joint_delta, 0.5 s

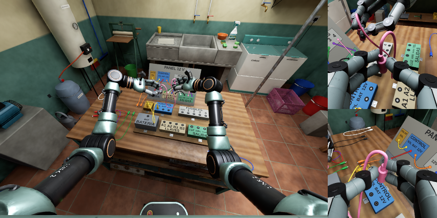R joints 34 -4 87 38 -70 43, 715 -67 321, 65 63 -42, 73 -67 12, 5, tips 0 -13 145, 12 9 146, -12 11 147. L joints 44 0 68 65 -90 15, 660 25 321, 16 -90 -40, -98 -11 -13, 5, tips 0 12 145, 12 -10 146, -12 -11 147. Torso joints 836. Base. Head 0 48. Camera 134 -1 746, 67 0 -74, 0 -100 0

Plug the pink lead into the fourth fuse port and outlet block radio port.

R500499500498500500495t500518491i500487494m500485493 L500501500502500500495t500483492i500514493m500514494 B479365518
